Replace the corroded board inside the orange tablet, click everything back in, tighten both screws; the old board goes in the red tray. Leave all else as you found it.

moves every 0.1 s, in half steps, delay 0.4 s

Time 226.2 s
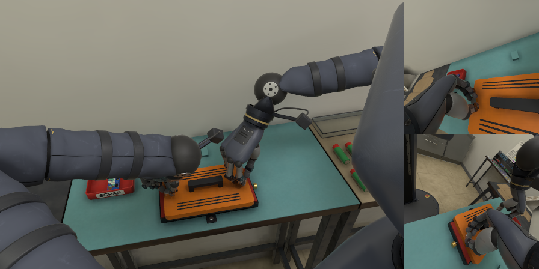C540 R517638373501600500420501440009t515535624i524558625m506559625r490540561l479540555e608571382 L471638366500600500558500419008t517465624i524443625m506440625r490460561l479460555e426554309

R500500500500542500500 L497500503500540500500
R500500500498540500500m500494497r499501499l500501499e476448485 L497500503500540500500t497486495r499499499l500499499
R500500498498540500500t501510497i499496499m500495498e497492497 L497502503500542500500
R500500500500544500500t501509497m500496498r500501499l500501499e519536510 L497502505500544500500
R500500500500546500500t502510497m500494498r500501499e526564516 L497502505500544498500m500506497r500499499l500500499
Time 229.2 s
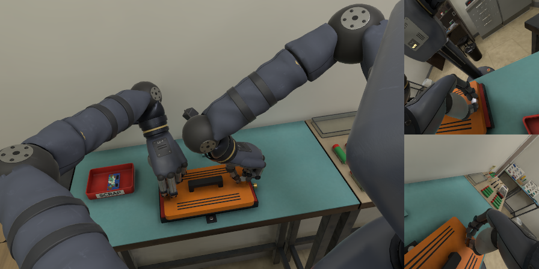C540 R517638373500600500590500543009t515534624i523558625m506559625r490543556l478542551e561552373 L470638366500600500460500592008t515464624i524442625m507440625r490457557l478459551e433574322

R502500501498488500500t500498500i500503500m500503500 L504502501498488500500t499503500i500497500m500497500
R500500502498458500500t500497500i500504500m500504500 L504502499498456500500t499504500i500496500m500496500
R500502500500420502500t500496500i500504500m500505500r500498503l501498502 L502500500500418500500t500506500i500494500r500501502l500500501e454502453
R500500498500398502500t500496500i500503501r500499503l501498503e552498519 L498498499500396500500i500495500r500503504l501502505
R501498496500392500500i500502501r500498506l500498506e578526535 L498498499500392500500t500502500r500502506l500501503e441494426
R502500500500392500500t501500500r500500504e588536535 L500500500500392498500i500499500r500500504l501502504
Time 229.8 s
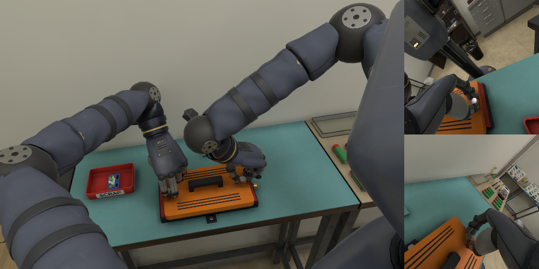C540 R517638373500600500588500547014t515532624i524560625m507561625r490543556l478542551e562552373 L471638366500600500457500590013t515467625i524440625m507437625r490457557l478459551e432575321

R500500502500394502500i500501500r500500502l500499503 L502498501501390498500r500501503l501502503
R500500500500394502500t500501500r500500502l501500502 L500498500502390500500r500500502e456478418
R501498498500394502500 L500496498502392500500r500500502l500500502
R501498498500406502500r500500502l501500502e590492499 L500498498501406498500r500500502e482462441
R502500500500426502500r500500502 L502498500501424498500r500500502e494450466
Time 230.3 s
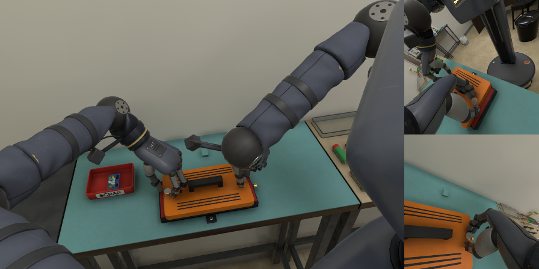C540 R517638373500600499521501598023t515527624i524565626m507566625r490541562l478539557e577554378 L471638366500600500403500525023t515472625i524434625m507434625r490460562l478460555e419574305

R500500502500436502500l500500501 L500500502500436500500l500499501
R500502502498440500500r500499501 L500500500500440500500e514438497
R500500502498446500500r500499501 L501500498500444498500e512452499
R502498501500448500500 L501498498500448498500e503484495
R500500500500450500500 L500500500500448500500e492520494
